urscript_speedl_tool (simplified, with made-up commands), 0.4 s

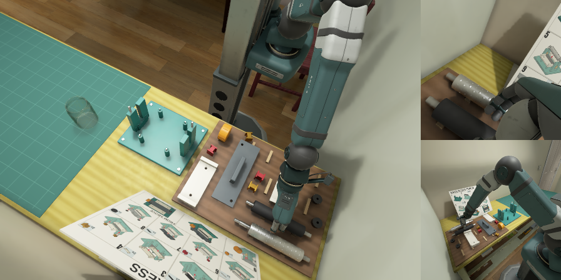R 286 719 116, 26 97 -4, -46 9 -88, 39, tips 15 20 124, 21 74 125, 4 74 125. Base. Camera 790, 8 89 45, 100 -9 0

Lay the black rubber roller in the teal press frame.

speedl(in_tool([-0.015, 0.006, 0.046, 0.00, 0.00, 0.00]), a=5)
rq_move(150)
set_thumb([0.000, 0.000, 0.000])
set_index([0.000, 0.000, 0.000])
set_middle([0.000, 0.000, 0.000])
set_base([0.000, 0.000, 0.000])
